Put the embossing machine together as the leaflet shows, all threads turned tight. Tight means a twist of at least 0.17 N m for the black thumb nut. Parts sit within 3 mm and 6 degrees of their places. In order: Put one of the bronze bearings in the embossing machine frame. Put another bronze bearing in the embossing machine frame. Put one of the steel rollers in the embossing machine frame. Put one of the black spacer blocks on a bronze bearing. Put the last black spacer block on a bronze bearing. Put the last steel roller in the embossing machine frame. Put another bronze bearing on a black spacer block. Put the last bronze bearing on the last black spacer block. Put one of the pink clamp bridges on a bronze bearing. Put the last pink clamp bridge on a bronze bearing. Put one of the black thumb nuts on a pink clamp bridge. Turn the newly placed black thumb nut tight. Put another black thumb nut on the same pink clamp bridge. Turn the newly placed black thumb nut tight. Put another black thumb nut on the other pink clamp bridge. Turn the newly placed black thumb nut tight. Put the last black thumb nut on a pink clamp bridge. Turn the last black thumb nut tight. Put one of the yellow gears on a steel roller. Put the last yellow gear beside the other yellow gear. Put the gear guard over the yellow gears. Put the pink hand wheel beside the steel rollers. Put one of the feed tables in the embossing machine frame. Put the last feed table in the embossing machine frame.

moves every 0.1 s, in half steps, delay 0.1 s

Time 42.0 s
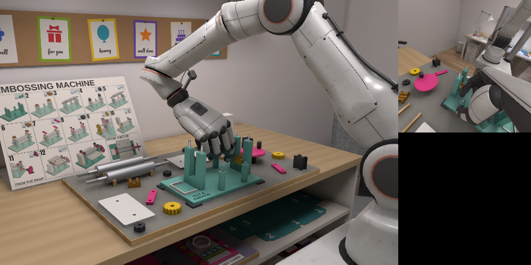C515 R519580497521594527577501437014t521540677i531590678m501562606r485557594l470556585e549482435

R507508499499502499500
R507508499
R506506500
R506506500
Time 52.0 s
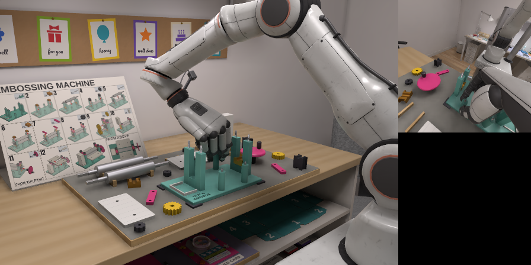C515 R519581500522594527577500437003t512547676i524577676m509564589r486561579l469559572e548483436

Rt512523493
R504488493
Ri502490496
hold
Rt510526492
Rt509527492
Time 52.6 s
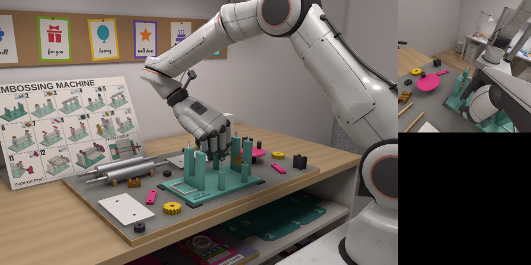C515 R519580499522594527577500437004t515545677i524577676m509564589r486561579l469559572e549482436

hold
Rt509526492
R503492497t509524493i501492497
R501494499t507518495i501495498
R500496500t502506499i500498499
R500498500t500499500i500499500
R499498501t500498500i500500499
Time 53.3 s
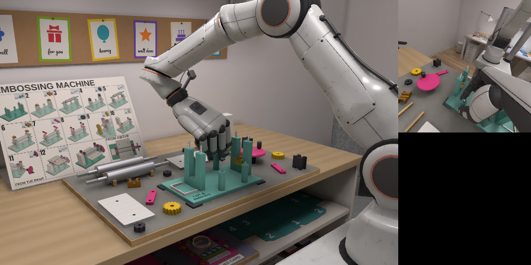C515 R518580499522594527577500436005t515546677i524579677m509564589r486561579l469559572e548483436

R499496501t500497500i500501500
R499496501t500497500i500501499
R499496501t501494500i499505500m500499502r500499502l500499502
R501494501t504494500i498512501m500501505
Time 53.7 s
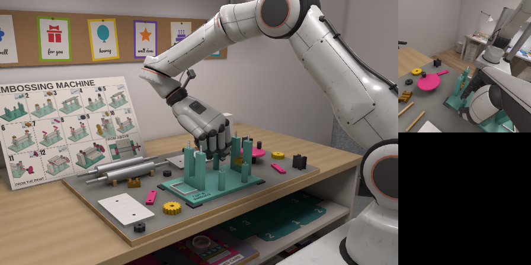C515 R518580500522594527577500436010t515542677i524582677m509564589r486561579l469559572e548483436

R501494501t505496500i498514501m500499507r500497509l501497507
Rt504499500i498508501m499498511r500498505l501498504
Rt503501500i499502500r500498509l501498508
Rm499501505r500499507
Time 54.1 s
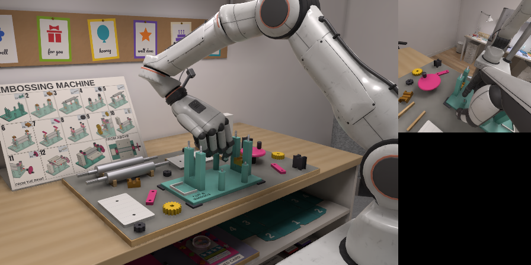C515 R518579500522594527577500436020t520538677i522596678m509562599r486558586l469556578e548483436

Ri500498500m500500503l501499506
R501494499t501504500m500500504r500500503l501500503
R502474496501500499500i500496500
R500450492503498497500t500502500i500499500
